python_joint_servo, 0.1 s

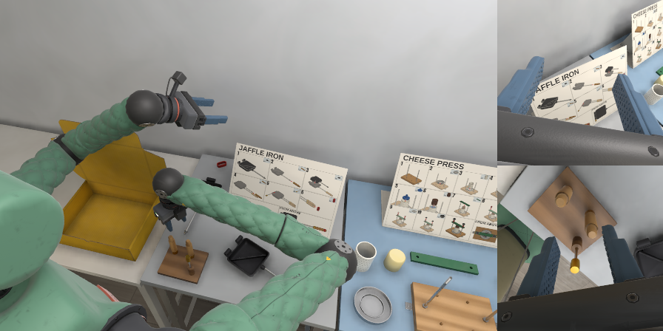R joints 62 21 -80 125 -114 100 27, 498 104 208, 2 7 -100, 95 -31 -1, 44. L joints 61 34 -44 136 -143 85 41, 684 35 559, 80 -44 -41, -51 -85 -9, 70. Torso joints 842. Base. Camera 45 -408 1136, 61 33 -72, 46 -89 -1
right.servo_j([1.081, 0.362, -1.402, 2.188, -1.998, 1.745, 0.471])
right.gripper.move(0.044)
left.servo_j([1.068, 0.602, -0.768, 2.372, -2.488, 1.489, 0.712])
left.gripper.move(0.070)
torso.move(0.842)
base.move(0.000, 0.000, 0.000)

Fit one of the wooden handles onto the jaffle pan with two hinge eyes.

right.servo_j([1.098, 0.296, -1.494, 2.122, -2.010, 1.736, 0.543])
left.servo_j([1.067, 0.598, -0.771, 2.372, -2.493, 1.489, 0.714])
